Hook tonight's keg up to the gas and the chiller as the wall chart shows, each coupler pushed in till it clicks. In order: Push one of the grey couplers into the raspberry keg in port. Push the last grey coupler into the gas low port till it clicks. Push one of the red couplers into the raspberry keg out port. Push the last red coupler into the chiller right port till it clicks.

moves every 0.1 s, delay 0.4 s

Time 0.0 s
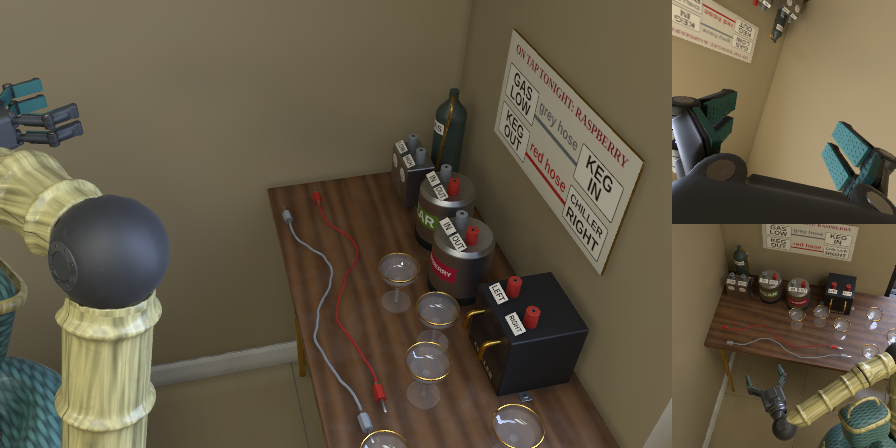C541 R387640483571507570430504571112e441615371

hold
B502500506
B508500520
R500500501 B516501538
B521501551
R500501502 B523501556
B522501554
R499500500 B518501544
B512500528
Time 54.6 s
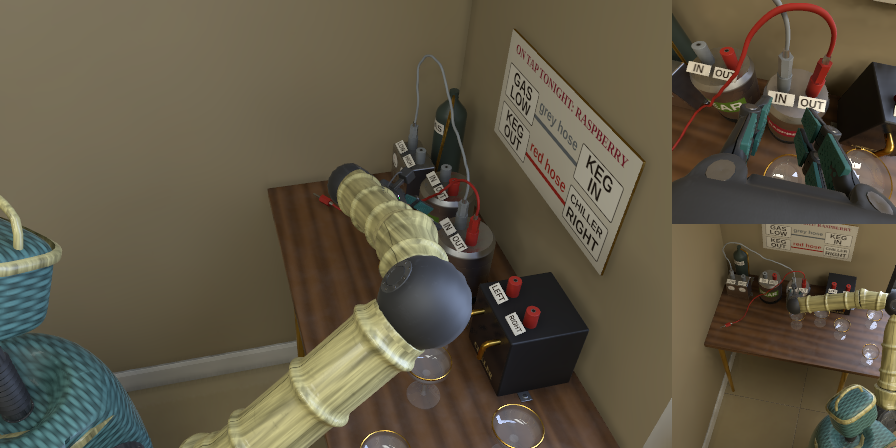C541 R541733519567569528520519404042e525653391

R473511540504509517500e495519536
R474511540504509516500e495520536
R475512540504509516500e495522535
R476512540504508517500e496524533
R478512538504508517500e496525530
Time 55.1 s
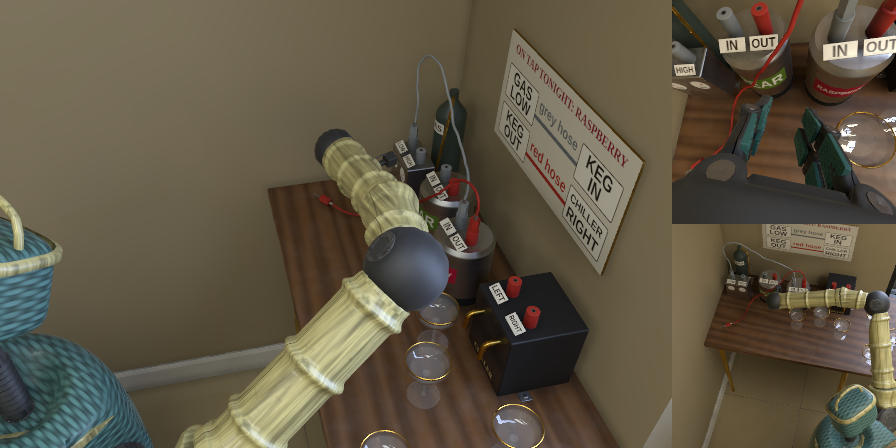C541 R524739543546586522492529405042e521661412

R479512537504508517500e496526529
R479512536504508517500e496528527
R480512534504508517500e496527525
R482512532504508517500e497529523
R483512530504508517500e498529522
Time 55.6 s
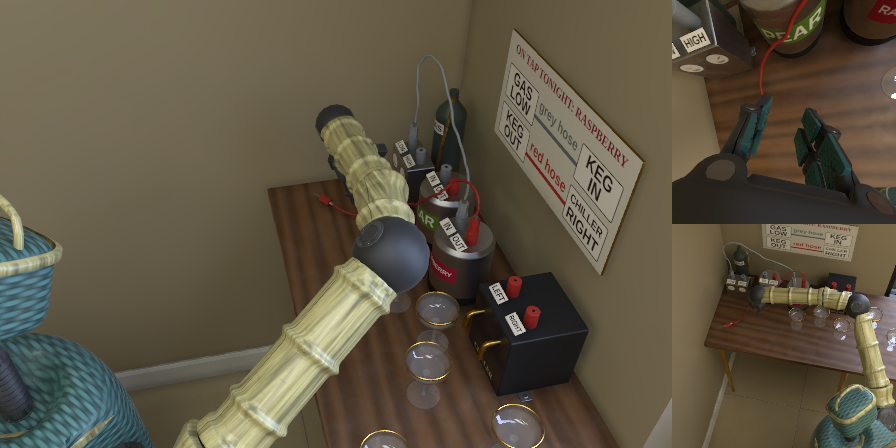C541 R512745562523595522469529409042e518674431

R484512528503508517500e498529519
R485511526503508517500e498528517
R486511524504508517500e500528514
R487512522504508517500e501528511
R489511519503507516500e501526509
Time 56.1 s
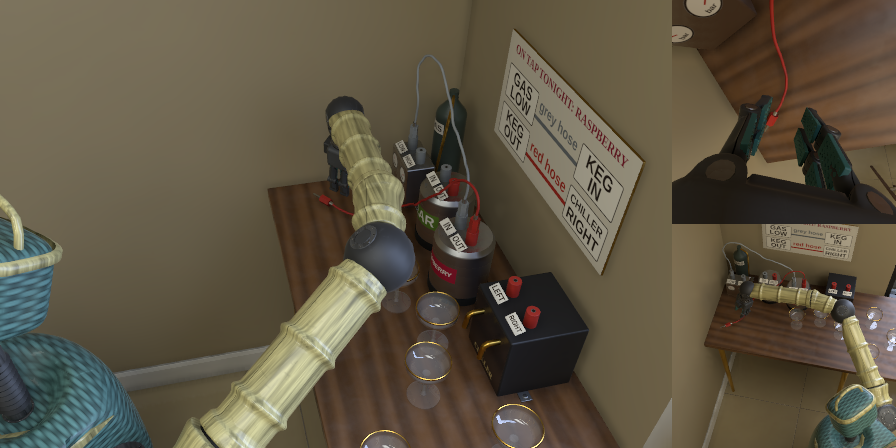C541 R500752580493596526445518418042e515690444

R490509516503507515500e503523506
R492507511503506512500
R496506507502504508500
R498502503501502504500
hold
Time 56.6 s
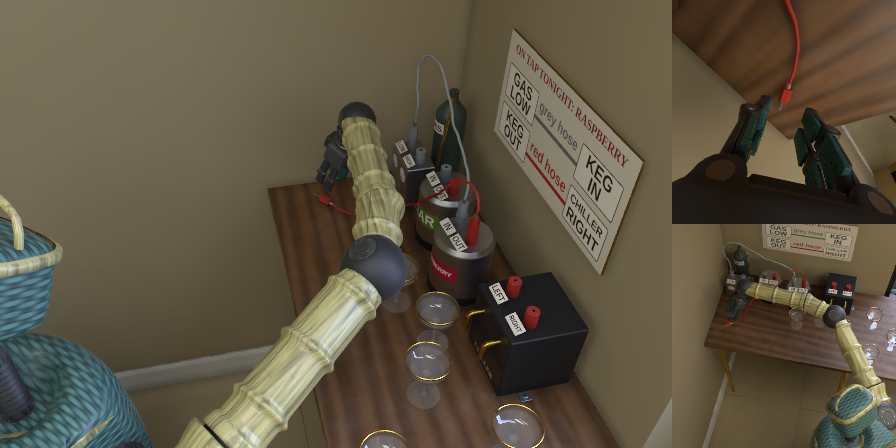C541 R493758591469589533431503428042e515704451

R500500500501500500500
hold
hold
hold
hold
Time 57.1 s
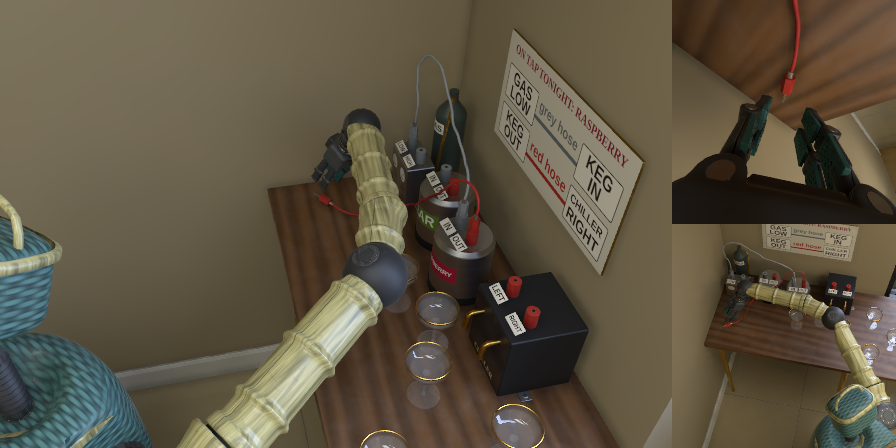C541 R492759592465587535429500429042e515707451

R499507501500499500500
R498515502500498500500
R498525504500496500500
R498530505500496500500e496520510
R498530504500497500500e498521507
R498526503500498500500e499517504
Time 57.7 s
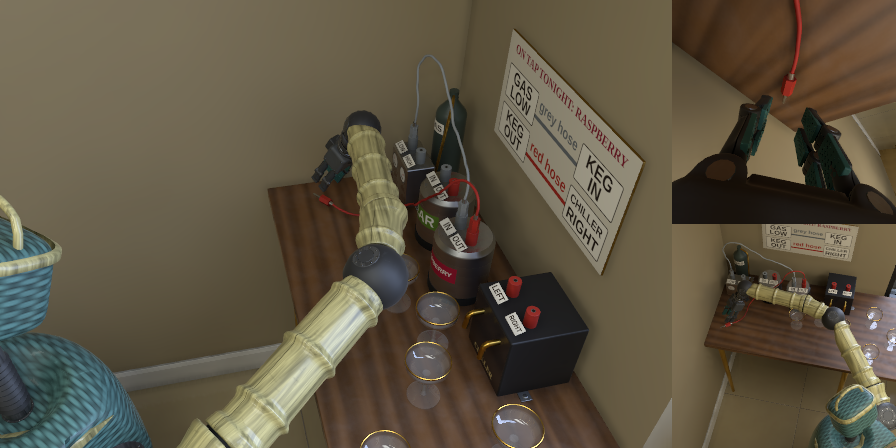C541 R492764593464587535431500428042e515709452

R499519501
R500515500
R500509499
hold
hold
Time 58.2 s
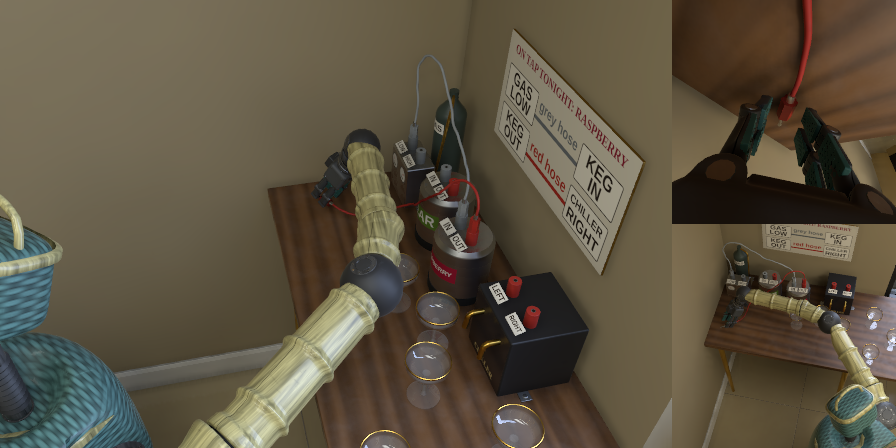C541 R491777595462587533434500425042e514718455

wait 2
R500503500500500500490
R500503500500500500490
R500503500500500500490
R501504501500500500468
hold
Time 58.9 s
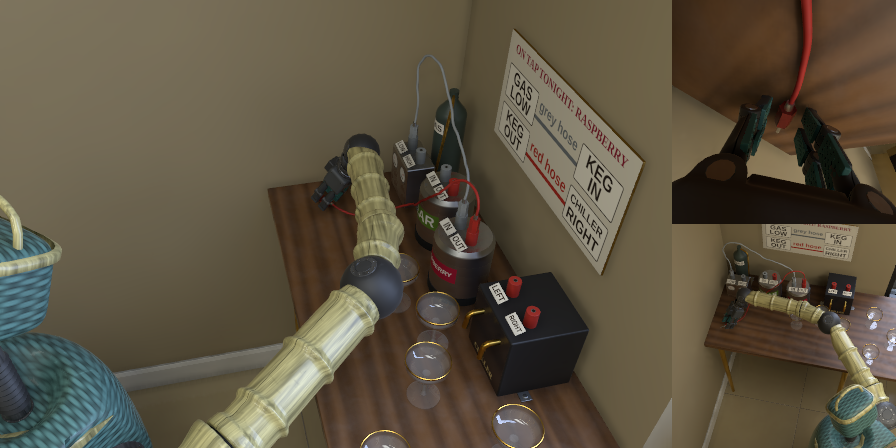C541 R491778594462587533434500425041e514719455

hold
hold
hold
hold
hold
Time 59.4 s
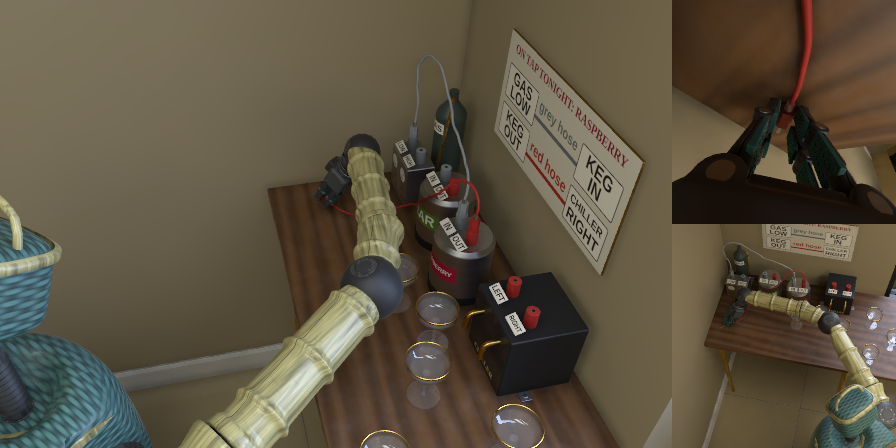C541 R491778594462587533434500425020e514719455

R500494501
R498483500500500499500
R487468496501497498500e499480497
R476458491501494496500e499474495
R472455488500493494500e497469493
R472455486500492494500
R473454483500492493500
R475454480500492493500e495464490
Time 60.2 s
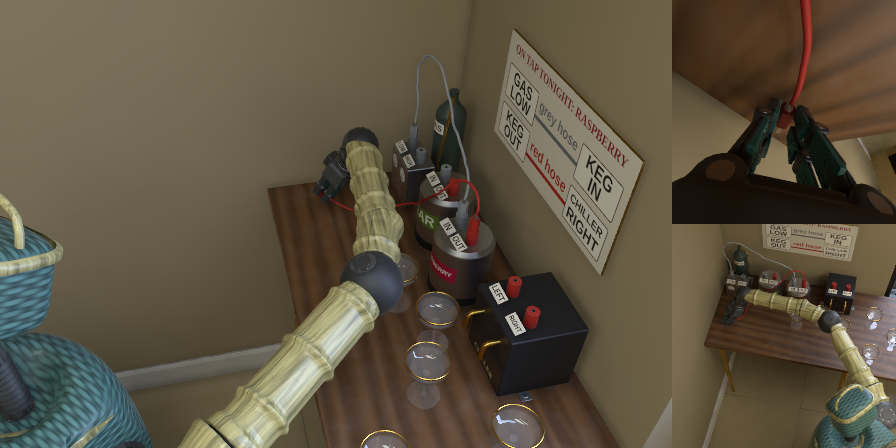C541 R488769593463587533436502423020e514711454

R478453477499492492500e495465488
R481454473498492491500e495464486
R485455469498492490500e496462483
R490457465498492489500e497462479
R497460462497492488500e498464476
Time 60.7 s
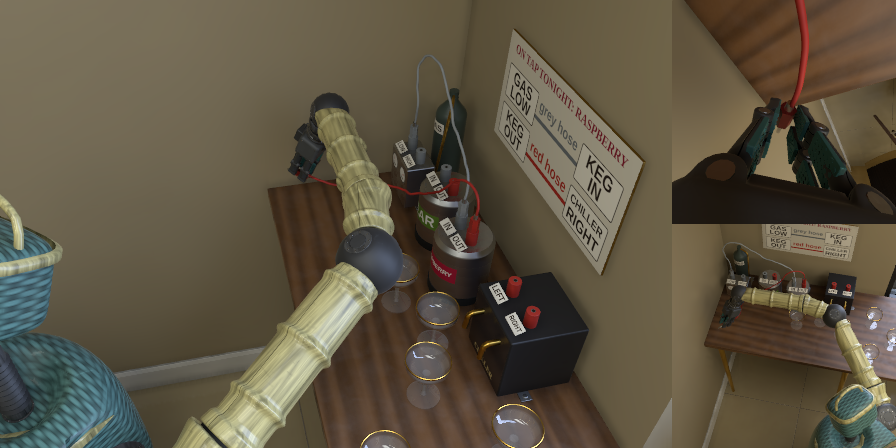C541 R473742583472592528450511414020e512691448

R503463459496493488500e499465474
R510467456495494487500e501467471
R516471453495494486500e503469468
R521476453495495486500e505472466
R525480454495497487500e506476466
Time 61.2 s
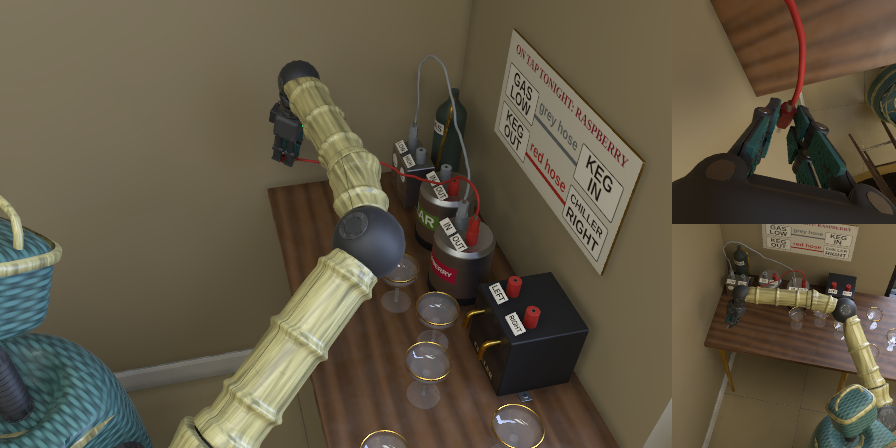C541 R469720564488597522466517408020e511671435

R530485455495497487500e507479465
R533488455494498487500e508482465
R535490456494498487500e508485466
R537493458495499487500e509488465
R539496458495499487500e509491465
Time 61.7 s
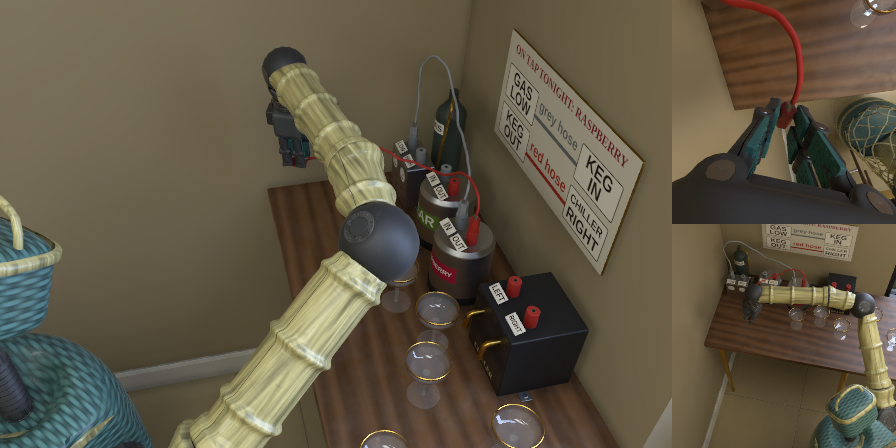C541 R481708538512598515478517404020e515657416

R540498459495500487500e509493466
R541499461495500488500e510495467
R542501462495500488500e510496467
R543502462495500488500e510498467
R544503463496501489500e510500468
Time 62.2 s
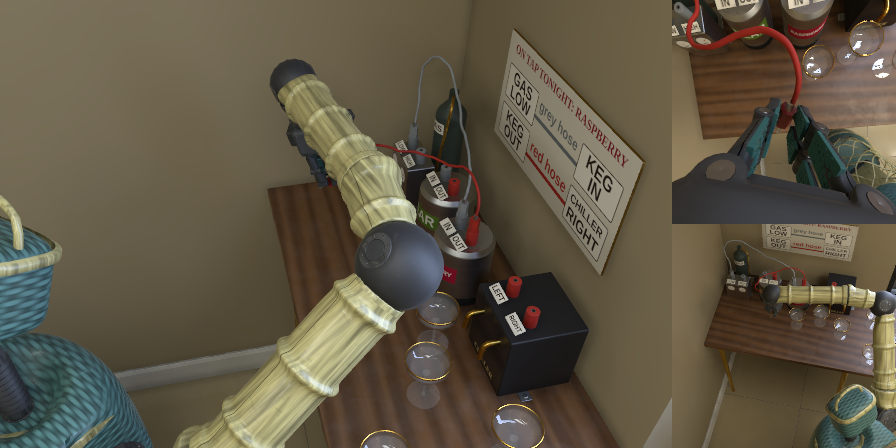C541 R499704517532594508484514402020e520651396

R545504464496501489500e511502469
R545505465496501489500e510504470
R545507466496501489500e510505471
R545507467496501489500e510507471
R546507467496501489500e510508472
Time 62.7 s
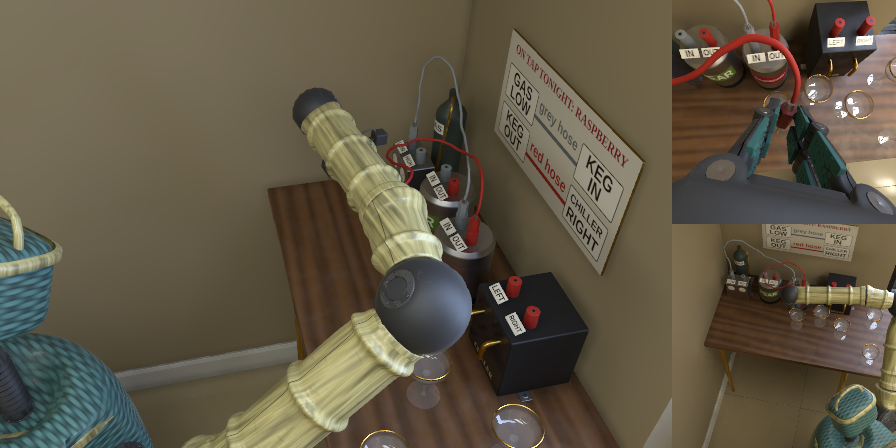C541 R525705495553585501487509401020e526650378

R546508468496501489500e510509473
R547509469496501489500e510510474
R547510469496502489500e510511475
R546510470496502490500e509512475
R547510470497501490500e509513475
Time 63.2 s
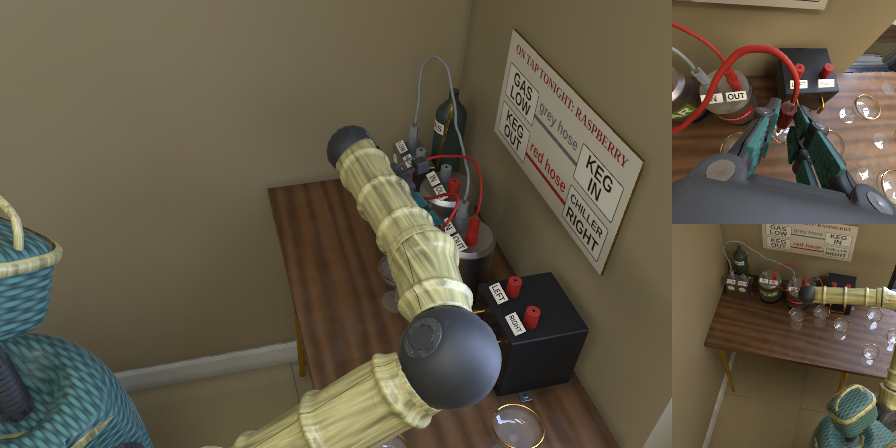C541 R547709479567574495487505401020e532654362

R546510471497501490500e509514476
R542510474497501490500e508513480
R533508480497501492500e506511486
R523505486498501495500
R512502493
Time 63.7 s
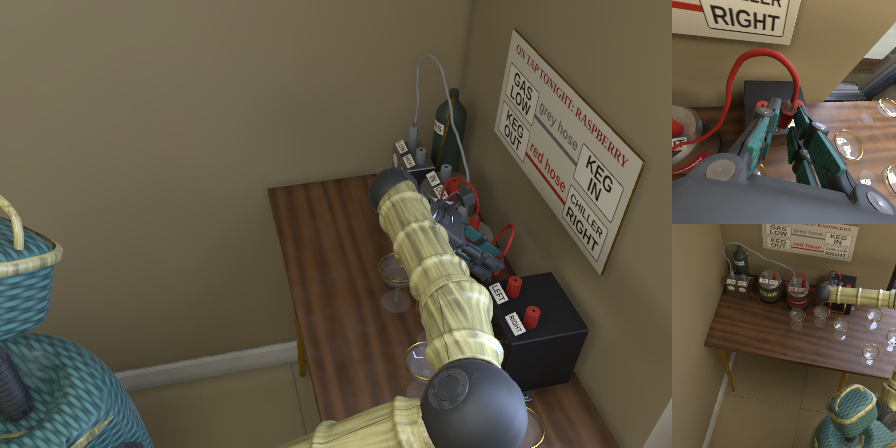C541 R575714460581558489486501401020e537661348

hold
hold
hold
hold
hold
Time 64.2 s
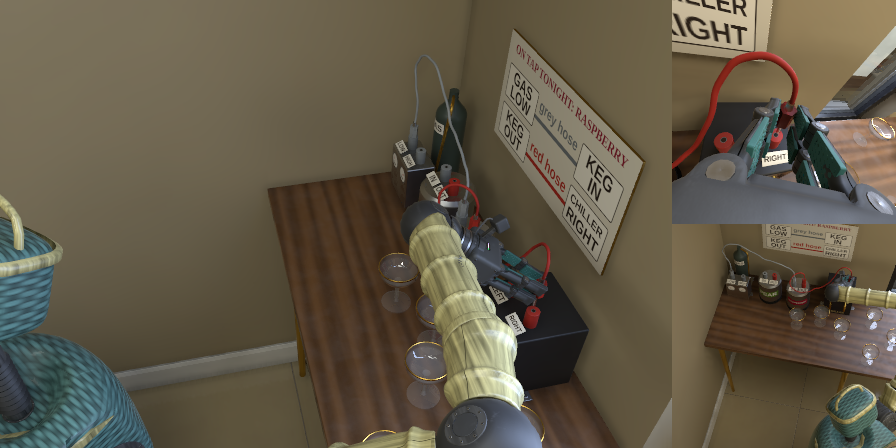C541 R585717454585551487485500401020e539664343

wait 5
R499499501
hold
hold
R499499500
hold
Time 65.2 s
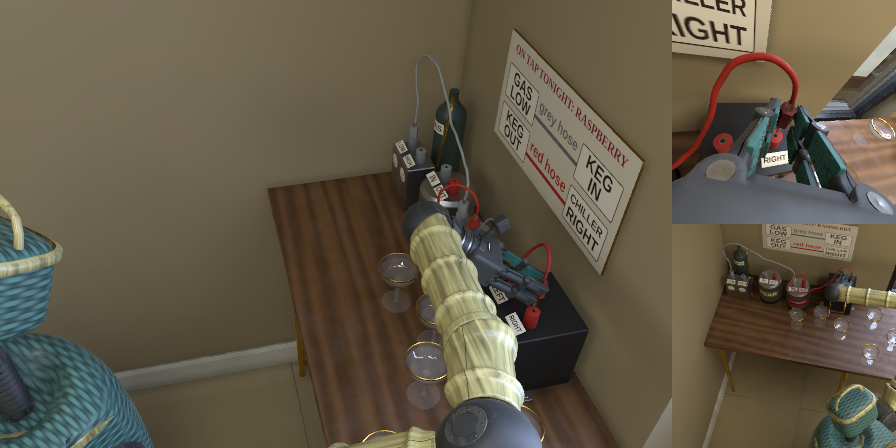C541 R585717454585551487485500401020e539664343

R499500500
R500504500
R502508500
R502508500
R500506500
R499505500
R499505500
